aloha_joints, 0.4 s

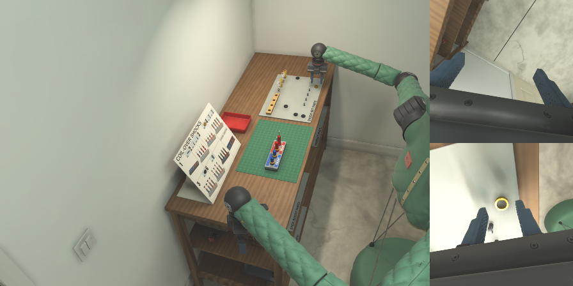R joints -46 60 65 97 71 -106 -92, 350 -935 47, 0 1 -100, -95 32 0, 45. L joints 91 46 -77 95 92 -103 50, 822 256 230, 0 0 -100, 0 100 0, 110. Torso joints 582. Base. Camera 755 1018 1395, 10 -73 -67, -99 -3 -12
[1.591, 0.801, -1.348, 1.663, 1.605, -1.803, 0.867, 1.00, -0.800, 1.044, 1.137, 1.696, 1.239, -1.858, -1.606, 0.40, 0.582, 0.000, 0.000, 0.000]

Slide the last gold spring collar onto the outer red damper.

[1.592, 0.802, -1.348, 1.663, 1.605, -1.804, 0.867, 1.00, -0.799, 1.040, 1.131, 1.699, 1.234, -1.850, -1.605, 0.40, 0.582, 0.000, 0.000, 0.000]
